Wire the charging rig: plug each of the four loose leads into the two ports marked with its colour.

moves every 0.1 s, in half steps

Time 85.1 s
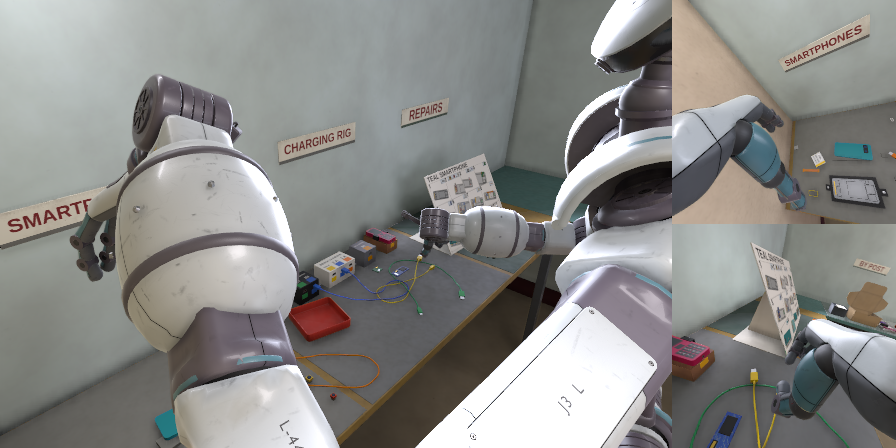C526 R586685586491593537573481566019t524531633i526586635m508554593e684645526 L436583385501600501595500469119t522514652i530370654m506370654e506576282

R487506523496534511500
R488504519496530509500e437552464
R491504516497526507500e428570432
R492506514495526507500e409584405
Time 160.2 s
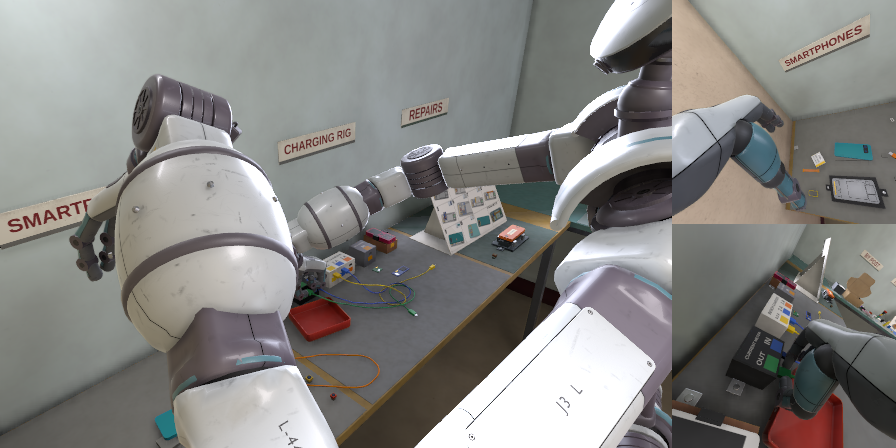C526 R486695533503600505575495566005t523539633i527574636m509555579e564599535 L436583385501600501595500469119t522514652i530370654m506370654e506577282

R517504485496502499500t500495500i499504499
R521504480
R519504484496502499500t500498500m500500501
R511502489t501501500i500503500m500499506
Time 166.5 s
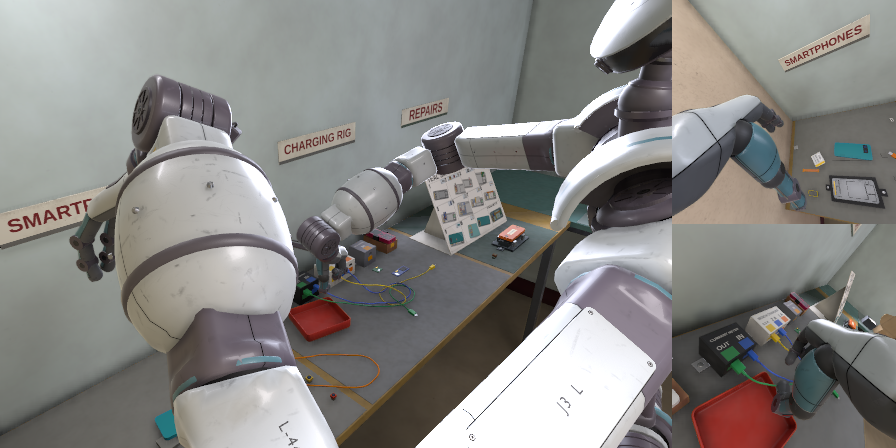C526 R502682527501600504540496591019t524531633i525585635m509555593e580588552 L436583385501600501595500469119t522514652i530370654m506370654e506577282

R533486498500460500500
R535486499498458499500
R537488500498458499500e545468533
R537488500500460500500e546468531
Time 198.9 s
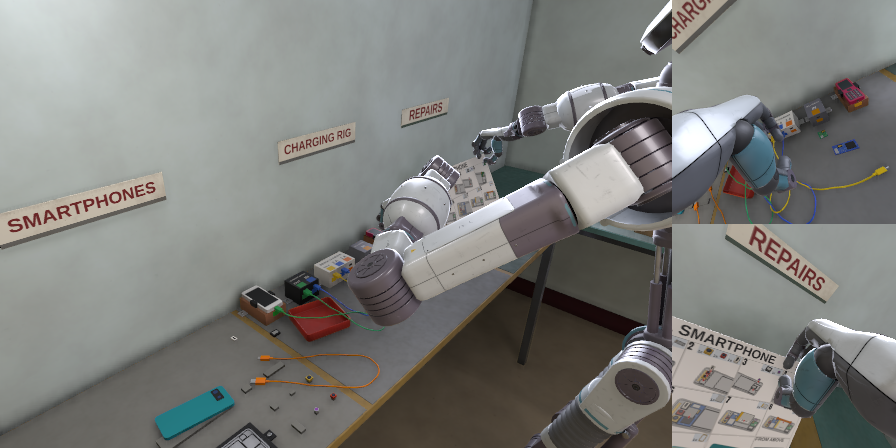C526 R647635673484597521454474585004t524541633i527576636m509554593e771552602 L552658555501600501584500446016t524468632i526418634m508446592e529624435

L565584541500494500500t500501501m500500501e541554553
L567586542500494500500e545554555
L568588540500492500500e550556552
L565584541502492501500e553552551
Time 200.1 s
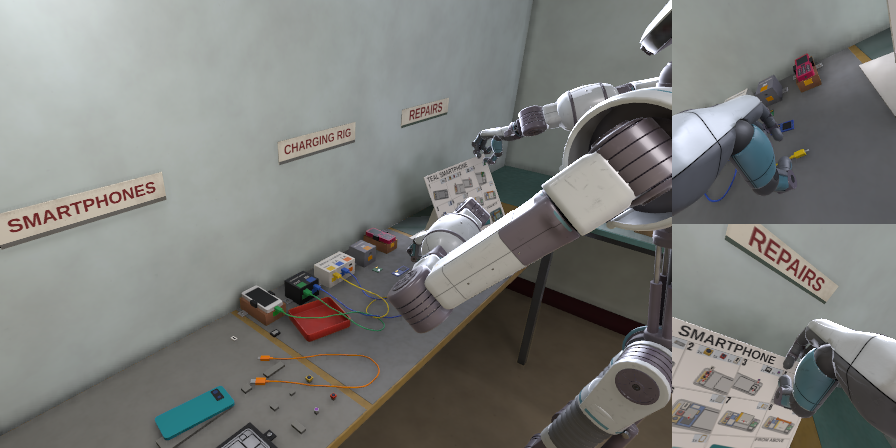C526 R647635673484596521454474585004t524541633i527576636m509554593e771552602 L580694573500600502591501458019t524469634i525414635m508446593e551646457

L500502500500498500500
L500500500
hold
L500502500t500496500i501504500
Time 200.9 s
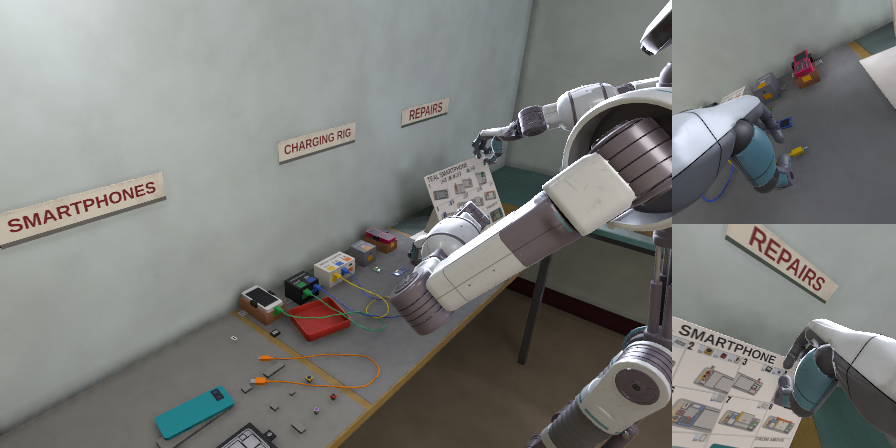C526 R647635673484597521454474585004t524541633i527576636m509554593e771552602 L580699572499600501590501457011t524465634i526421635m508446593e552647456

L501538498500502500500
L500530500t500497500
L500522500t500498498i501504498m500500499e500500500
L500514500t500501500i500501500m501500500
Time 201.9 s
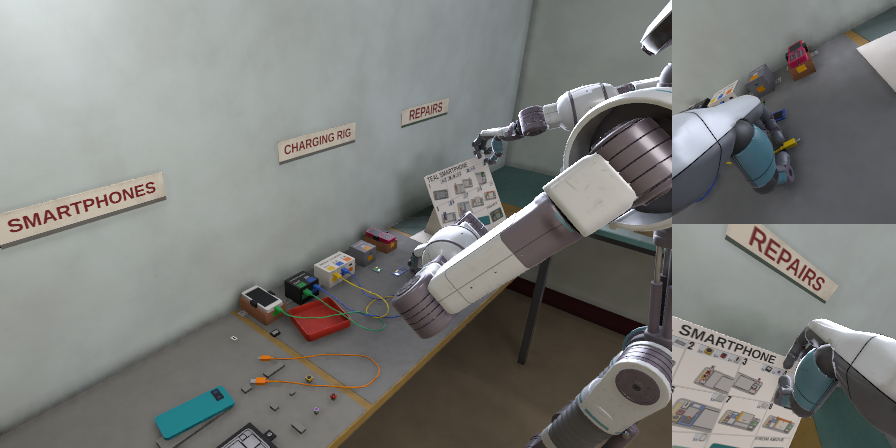C526 R647635672484597521454474585004t524541633i527576636m509554593e771552602 L580706572499600502590501456006t524461633i527423635m508446593e553648455

L496506499
Lt500496500i500504500
Lt500497500i501504501
hold
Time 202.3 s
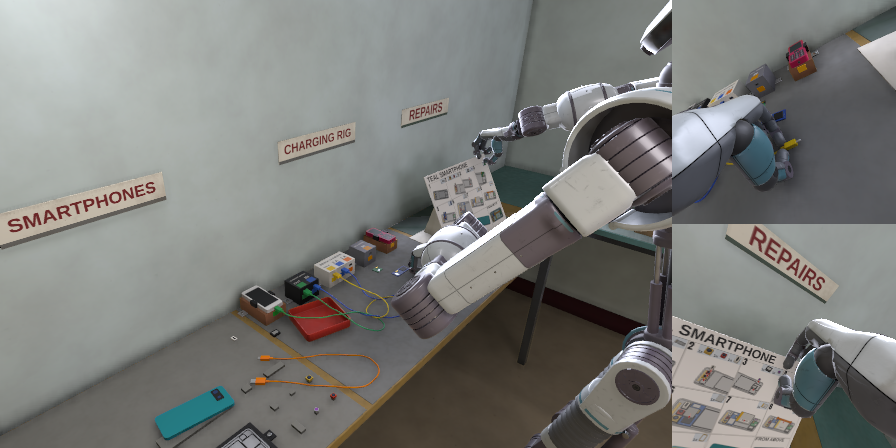C526 R647635673484597521454474585004t524541633i527576636m509554593e771552602 L580706572499600502590501457000t524456633i527428634m508446593e553648455

Lt500497500i500504501
Lt500497500i500504501
Lt500497500i500504501
Lt500501500i500499500
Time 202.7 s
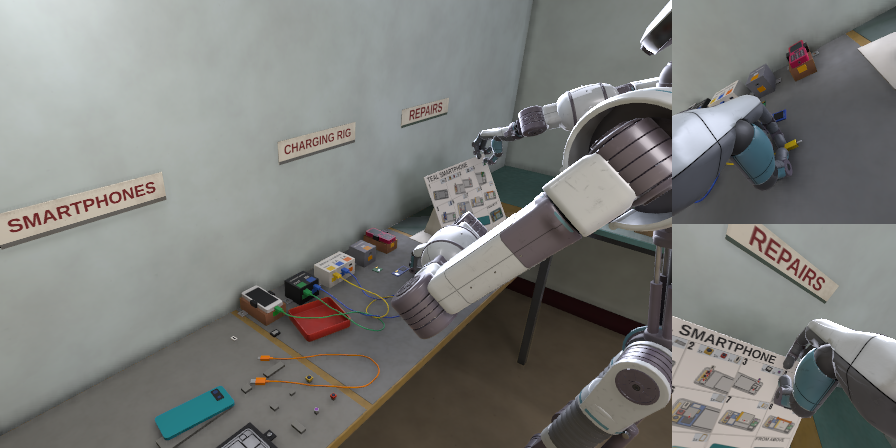C526 R647635672484597521454474585004t524541633i527576636m509554593e771552602 L579706572499600502590501457000t524453633i528432635m508446593e553648455

Lt500497499i500503499m500500499
Lt501494497i501506497m500501496
Lt501492497i501508497
Lm500500496
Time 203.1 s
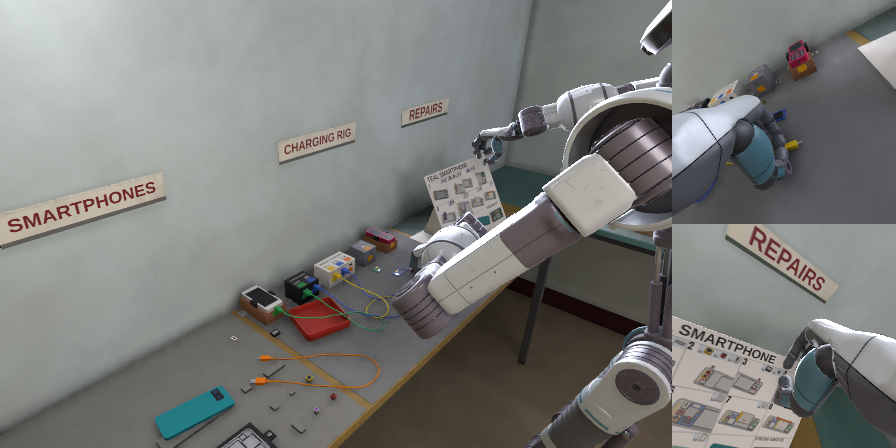C526 R647635672484597521454474585004t524541633i527576636m509554593e771552602 L580706572499600502590501457000t524452632i528434634m508447589e553648455

Lt501493497m500500496
Lm500500496
L501504498m500500496
L501498498m500500496
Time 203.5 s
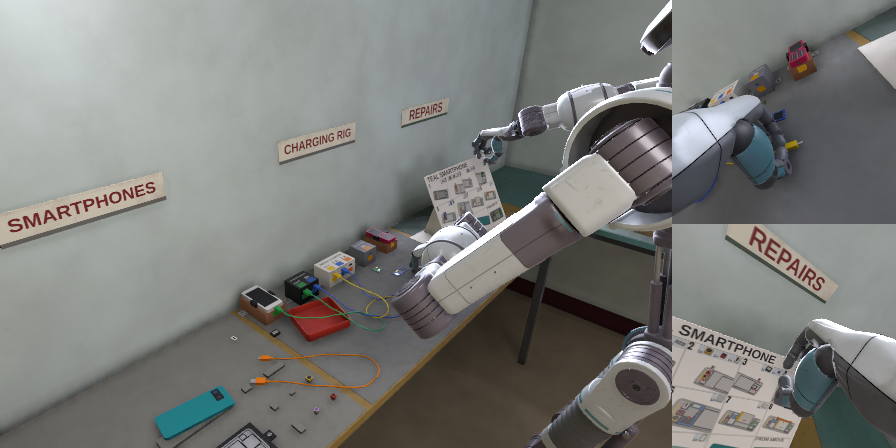C526 R647635672484597521454474585004t524541633i527576636m509554593e771552602 L580706572499600502590501457000t524452632i528434634m508446585e553648455

L501488498m500500496
L500470500t501492497m500500497
L499454502t501495498i501505498m500499497
L500456500t500497499i500503499
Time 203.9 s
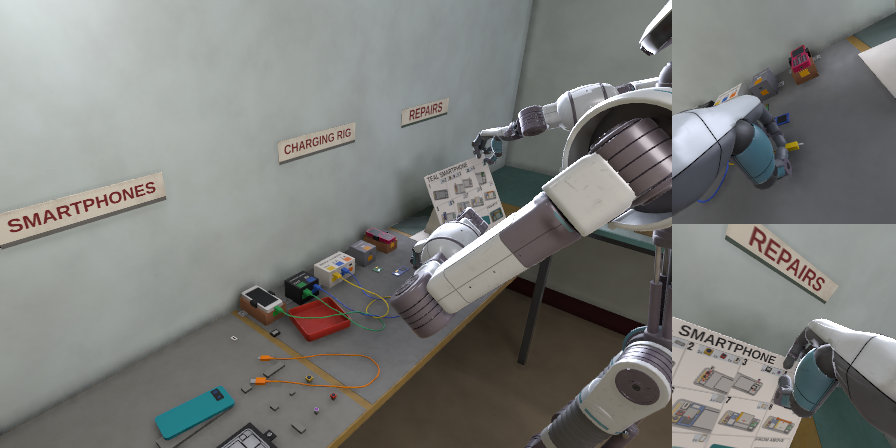C526 R647635673484596521454474585004t524541633i527576636m509554593e771552602 L580700572499600502590501457000t524452633i528434635m508446580e552647455

L500470500498500499500m500498499
L500486500
Li501504498
hold
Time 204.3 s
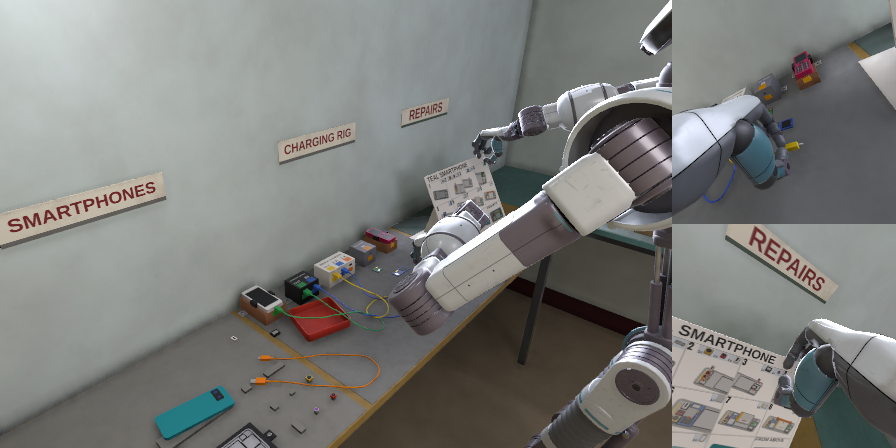C526 R647635673484597521454474585004t524541633i527576636m509554593e771552602 L580696572500600501590501456000t524452633i528433635m508444579e552647456

hold
hold
L506496507498498499500e501498513
L517490517497492497500e512500529
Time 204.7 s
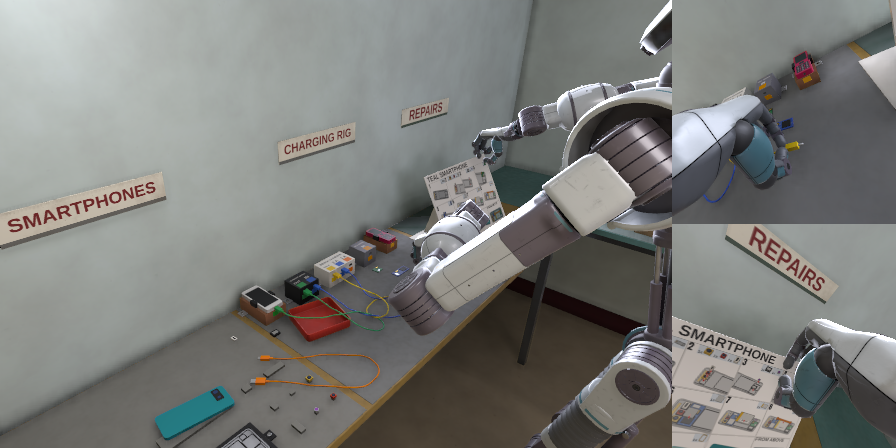C526 R647635672484597521454474585004t524541633i527576636m509554593e771552602 L580696572500600501590501457000t524452633i528434635m508444579e552647457

L535482536497486492500t501496498e530508553
L550476552496480490500e549512576
L566470567494474487500e567514596
L571462576493470484500e580508607
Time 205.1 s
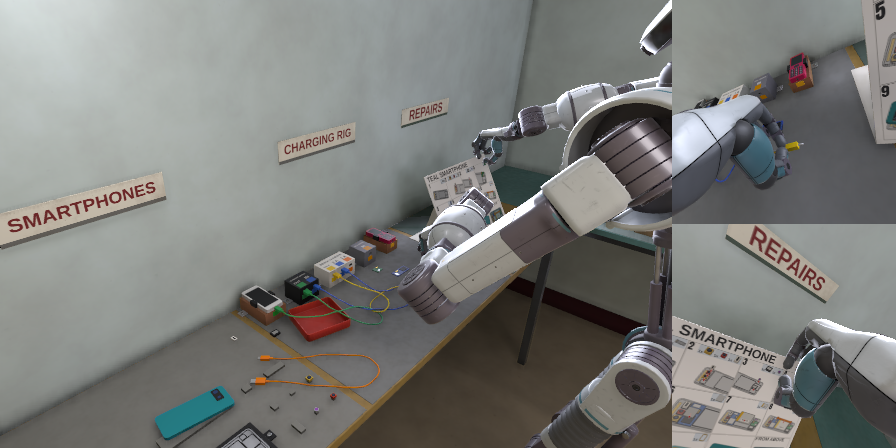C526 R647635672484597521454474585004t524541633i527576636m509554593e771552602 L589692582507600499595493469000t524452633i528434635m508444579e560649471

L563462573493466484500t501495498e582504602
L548470562493464484500t501494497i501505497e570498588
L522480543496462488500t501493497i501506497e540488566
L497486529498462488500t501493496i501507496e493462549
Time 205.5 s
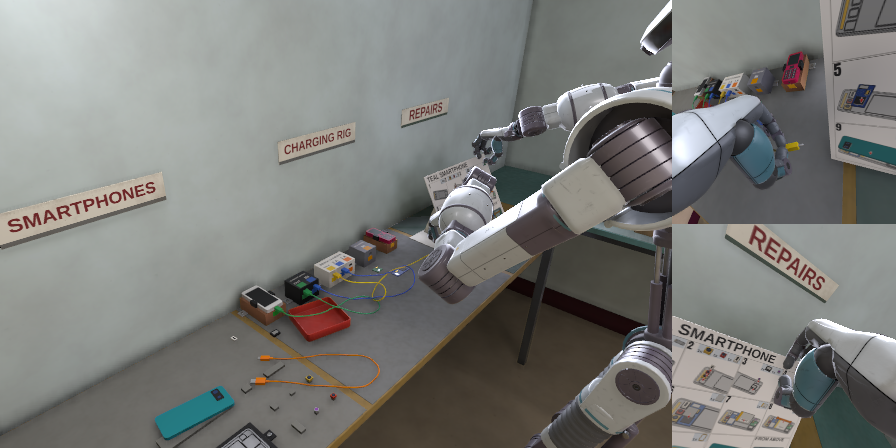C526 R647635673484597521454474585004t524541633i527576636m509554593e771552602 L600685594519598498598481494000t524451633i528434635m508444579e574648489

L475492514499460491500t501492496i501508496e460448536
L465496507501460492500e452448524
L459502501501460492500e459462511
L455500499501460492500t501491496e465468506
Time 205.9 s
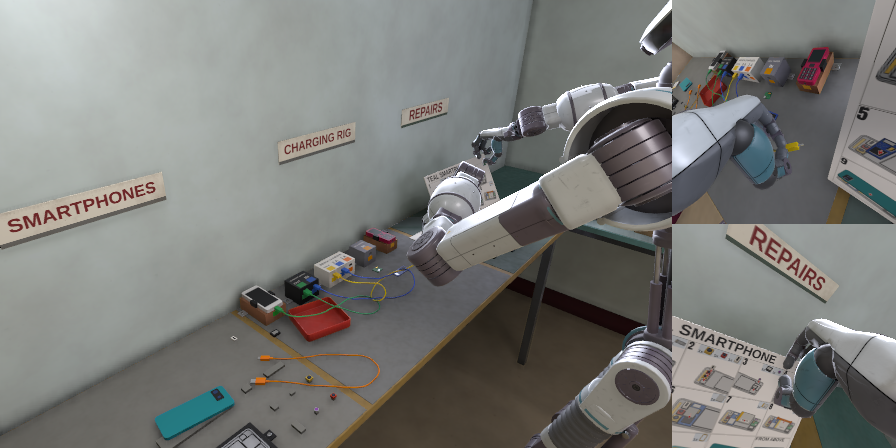C526 R647635672484597521454474585004t524541633i527576636m509554593e771552602 L594685597524597504595475521000t524451633i528434635m508444579e566639494

L454502497499460491500e466470504
L454504497499460491500t501494497i501506497m500500499e464468503
L455506499501460492500t501495497i501505497e464464505
L457506504502460494500t501494497i501506497e465462506
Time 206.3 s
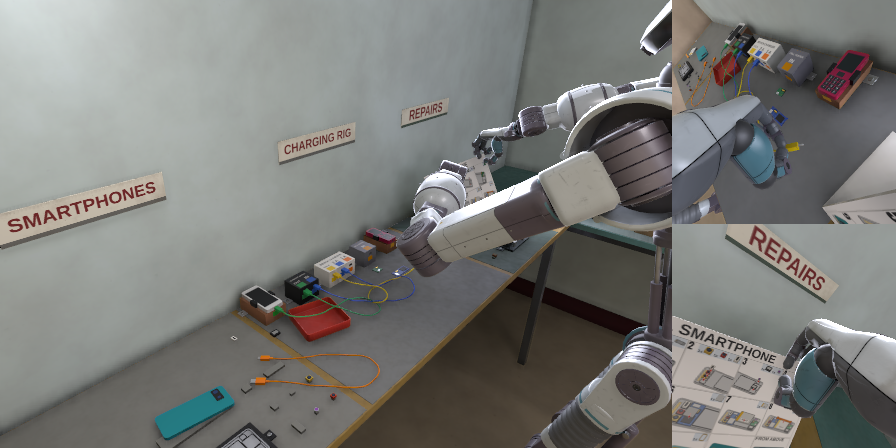C526 R647635673484597521454474585004t524541633i527576636m509554593e771552602 L585685596528595512583470547000t524451634i528434635m508444578e559633494

L462508509502460494500t501493496i501507496e472462510
L466514510502460494500t501492496i501508496e478468511
L469512513502460494500t502491495i502509495e492482510
L473516515502460494500e508500507
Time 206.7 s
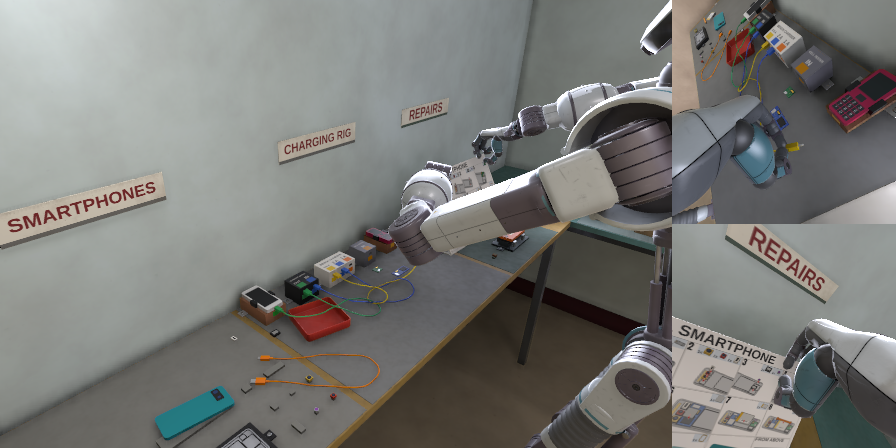C526 R647635673484596521454474585004t524541633i527576636m509554593e771552602 L578687599526594521566466568000t524451634i528434635m508444578e555626496

L475518520502460494500t501491495e516510509
L471520523504462495500e520510510
L469524529503470497500e519504516
L468524532503480499500e519494523
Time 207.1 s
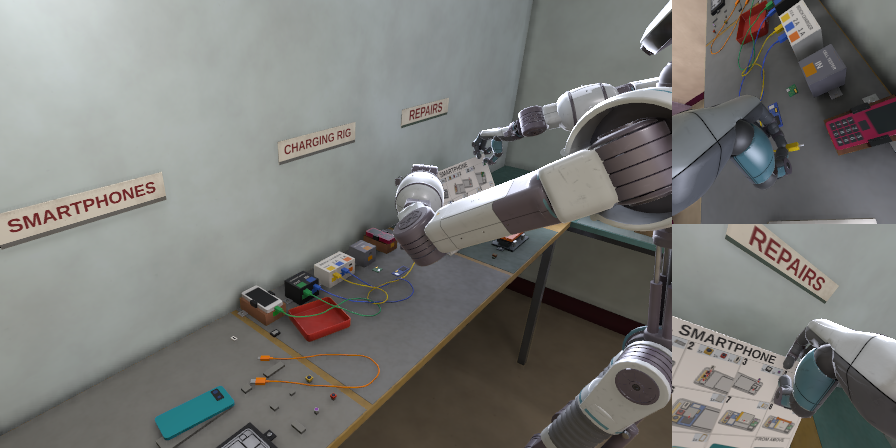C526 R647635673484596521454474585004t524541633i527576636m509554593e771552602 L572691604523593530545463581000t524451634i528434635m508444578e558628499

L473524530
L480514524
L488506513500500500500
Lt501492496i501507496
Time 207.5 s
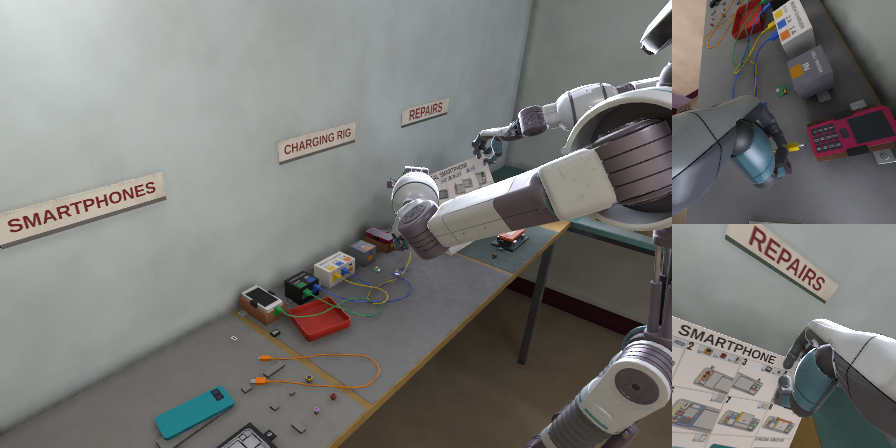C526 R647635673484597521454474585004t524541633i527576636m509554593e771552602 L567695609523592530541463583000t524451634i528434635m508444578e561626503

L500500500t500495497i500505497
Lt500496498i500504498
Lm500500501
L499500502
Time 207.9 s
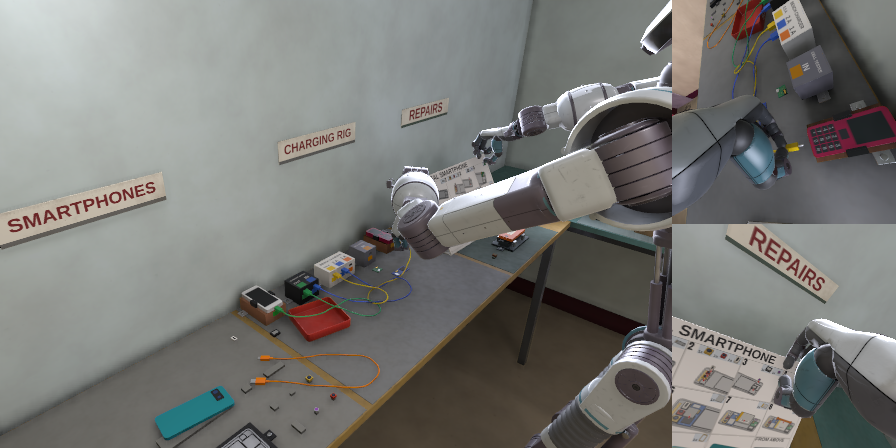C526 R647635673484597521454474585004t524541633i527576636m509554593e771552602 L567695609523592531541462583000t524452634i528434636m508444578e561626503

L495500507500498500500
L492500510
L489500511
L489502511
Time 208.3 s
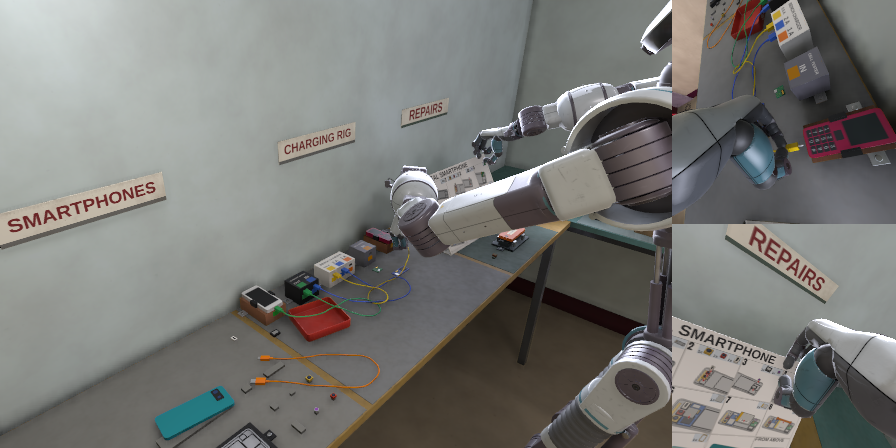C526 R647635673484597521454474585004t524541633i527576636m509554593e771552602 L566695610522592531541463583000t524452634i528434636m508444579e562625505

L490500509
L493500506
hold
L497500503t501494497i501505497
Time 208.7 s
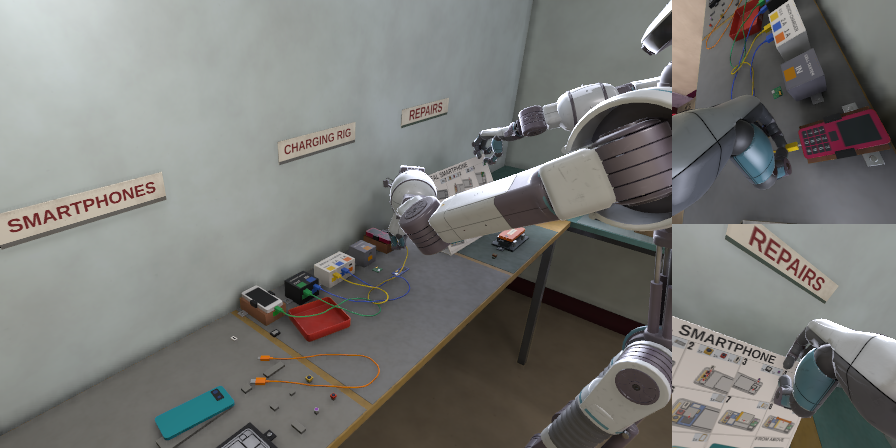C526 R647635672484596521454474585004t524541633i527576636m509554593e771552602 L565695611523592531541462583000t524452634i528434636m508444579e562624506

Lt501493497i501506497
Lt501492496i501507496
L497500503t502491495i502508495
L494500504i502509495
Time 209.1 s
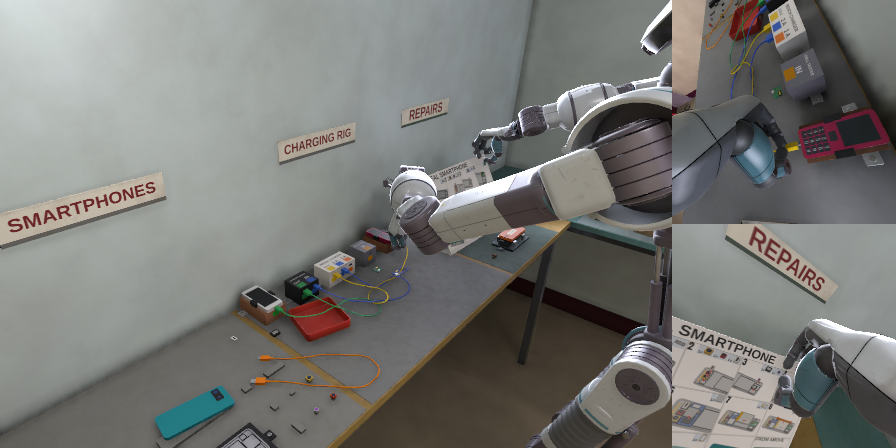C526 R647635673484596521454474585004t524541633i527576636m509554593e771552602 L565695612522592531541462583000t524451634i528434636m508444579e562624506

L491498505
L489498506t501491495
L488498508
L486500509
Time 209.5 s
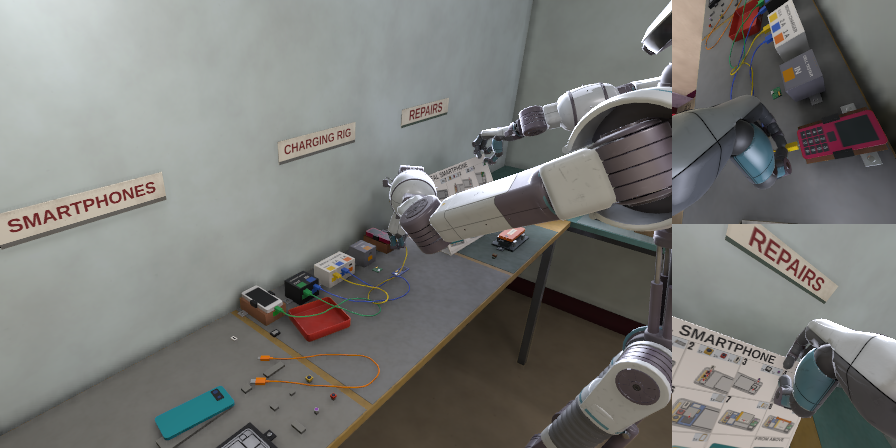C526 R648635672484596521454474585004t524541633i527576636m509554593e771552602 L564695612523592531541462583000t524451634i528434636m508444579e563624506

hold
L488500508
hold
hold
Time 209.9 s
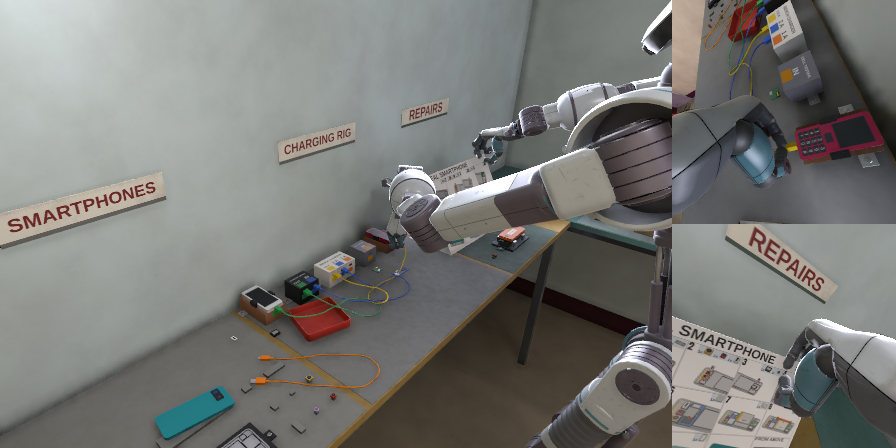C526 R647635672484596521454474585004t524541633i527576636m509554593e771552602 L564695613522592531540462583000t524451633i528433636m508444579e563624507

hold
L496498500
L498500499t501496497i501505497m500501503
L498500499t500503499i499497499m500500507
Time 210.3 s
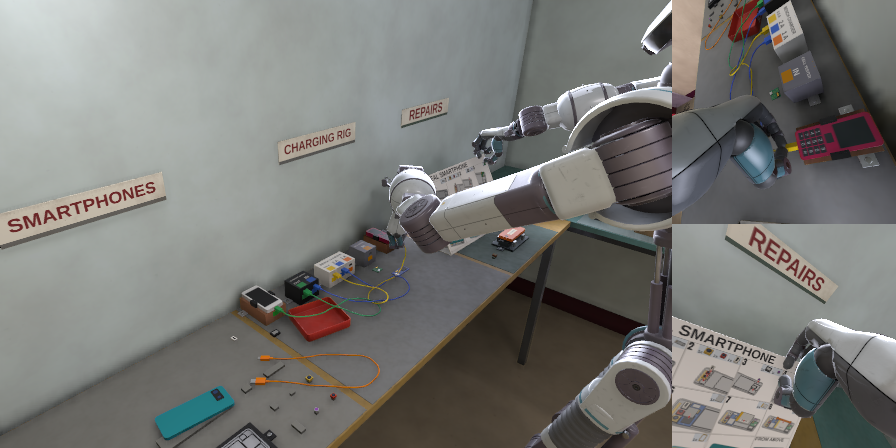C526 R647635673484596521454474585004t524541633i527576636m509554593e771552602 L564695612522592531541462583000t524451633i528433636m508444580e563624506

Lt500508500i498491499m500501512
L501500498t500508500i498491500m500501510
L503498497t501507501i499494501m500501505
L507500494t501503500m500500502
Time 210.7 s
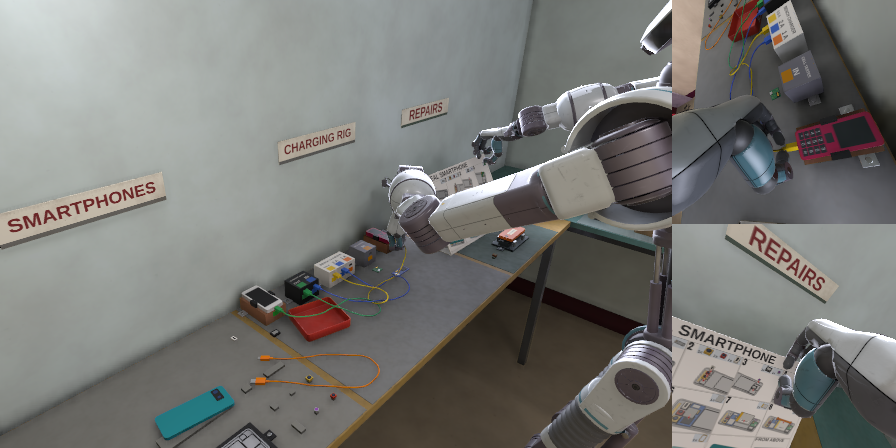C526 R647635673484597521454474585004t524541633i527576636m509554593e771552602 L564695612522592531541462583003t524459633i526424635m508446592e562624506

L506500496t500501500
Lt500499500
hold
hold
L500490494t500503500i500497500
